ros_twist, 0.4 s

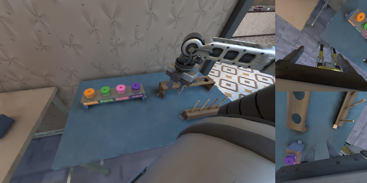R 277 -382 162, 1 0 -100, -99 -10 -1, 36. L 357 188 351, 0 0 -100, 0 -100 0, 110. Base. Head -35 46. Camera 106 -47 494, 57 -40 -72, -57 -82 0

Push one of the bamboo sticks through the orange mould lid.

right_twist: {linear: {x: -0.196, y: -0.115, z: 0.011}, angular: {x: 0.00, y: 0.00, z: 0.00}}
right_gripper: {position: 0.036}
left_twist: {linear: {x: 0.000, y: 0.000, z: 0.000}, angular: {x: 0.00, y: 0.00, z: 0.00}}
left_gripper: {position: 0.110}
cmd_vel: {linear: {x: 0.000, y: 0.000}, angular: {z: 0.000}}
head: {pan: 0.00, tilt: 0.00}
